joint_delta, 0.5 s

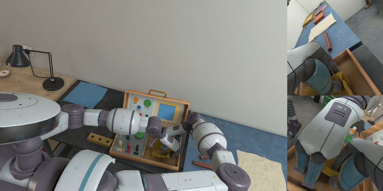R joints 82 67 -85 85 121 -69 -85, 601 -423 41, -8 0 -100, -3 100 0, 20, tips 21 38 153, 30 79 154, 6 78 155. L joints 78 -6 -86 79 60 -53 -6, 534 -429 38, 9 -1 -100, -2 100 -1, 20, tips 21 -38 153, 30 -78 155, 6 -78 155. Torso joints 526. Base. Camera -163 -361 1096, 73 13 -67, 25 -97 8

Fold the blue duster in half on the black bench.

R508514515500502473501485t501511498i500494499m500497499 L513482513492506484504498t500499500i500501500m500500500 B500500500
